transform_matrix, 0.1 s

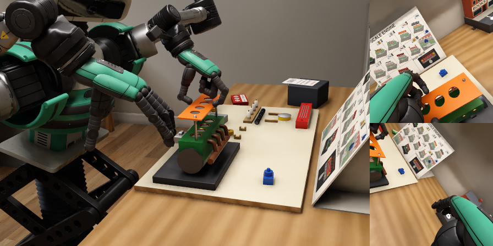R 458 -398 1027, 0 1 -100, 87 50 1, 96, tips 15 -12 123, 21 106 124, 4 106 125, -13 107 122, -28 104 102. L 453 -37 967, -3 -12 -99, -100 -1 4, 32, tips 15 -16 108, 15 -79 109, 6 -45 63, -10 -43 56, -22 -42 51. Base. Camera 759 -907 1256, -35 87 -34, 93 36 -6
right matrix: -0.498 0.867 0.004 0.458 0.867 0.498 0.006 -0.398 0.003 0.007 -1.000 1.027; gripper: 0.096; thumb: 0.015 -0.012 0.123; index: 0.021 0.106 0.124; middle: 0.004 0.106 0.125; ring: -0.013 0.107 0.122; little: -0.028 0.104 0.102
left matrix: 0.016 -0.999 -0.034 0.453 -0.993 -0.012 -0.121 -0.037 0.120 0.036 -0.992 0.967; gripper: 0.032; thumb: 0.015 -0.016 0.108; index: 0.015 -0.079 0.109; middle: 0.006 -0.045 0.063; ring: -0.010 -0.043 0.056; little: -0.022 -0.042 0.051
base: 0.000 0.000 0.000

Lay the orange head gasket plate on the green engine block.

right matrix: -0.498 0.867 0.004 0.459 0.867 0.498 0.006 -0.398 0.003 0.007 -1.000 1.028
left matrix: 0.017 -0.999 -0.033 0.453 -0.993 -0.013 -0.121 -0.036 0.120 0.035 -0.992 0.967; gripper: 0.017; thumb: 0.016 -0.027 0.105; index: 0.017 -0.066 0.106; little: -0.021 -0.041 0.051
